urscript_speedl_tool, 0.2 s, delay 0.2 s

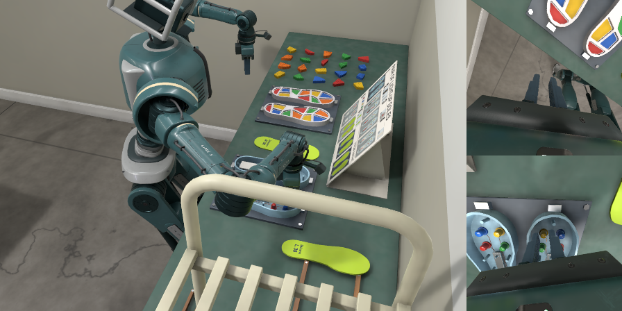R 148 967 938, 0 100 0, -6 0 -100, 20. L 35 877 1560, 1 100 0, 5 0 -100, 20. Base. Camera 1850, -2 65 76, 100 2 0

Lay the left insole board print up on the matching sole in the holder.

speedl(in_tool([0.030, 0.229, -0.016, -0.18, 0.00, 0.33]), a=5) # right
rq_move(117) # right
speedl(in_tool([0.000, 0.000, 0.000, 0.00, 0.00, 0.00]), a=5) # left
rq_move(209) # left
set_base([0.000, 0.000, 0.00])
